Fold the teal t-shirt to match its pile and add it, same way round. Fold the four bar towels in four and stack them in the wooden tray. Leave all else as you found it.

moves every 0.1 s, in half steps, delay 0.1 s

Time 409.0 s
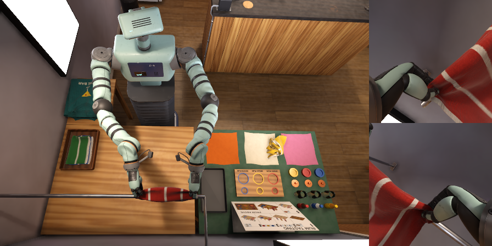C568 R466724258520583448499447415000t513528605i514540604m504538604e412722357 L519723257499588453501547588000t514472604i517459605m505461604e543719365

hold
Ri502490496
Rt501519493
hold
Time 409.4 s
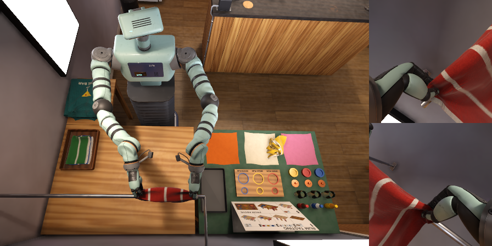C568 R466724258520583448499447415000t513528605i516540605m504538604e412722357 L519723257499588453501547588000t514472604i517459605m505461604e542719365

hold
hold
hold
hold
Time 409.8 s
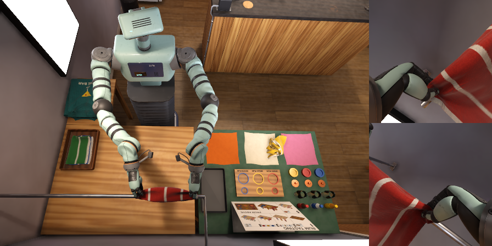C568 R466724258520583448499447415000t514528605i516540605m504538604e412722357 L519723257499588453501547588000t514472604i517459605m505461604e542719365

hold
hold
hold
hold
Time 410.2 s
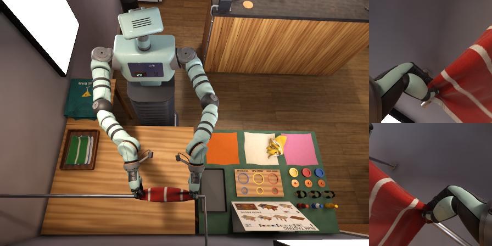C568 R466724258520583448499447415000t514528605i516540605m504538604e412722357 L519723257499588453501547588000t514472604i517459605m505461604e542719365

hold
hold
hold
hold
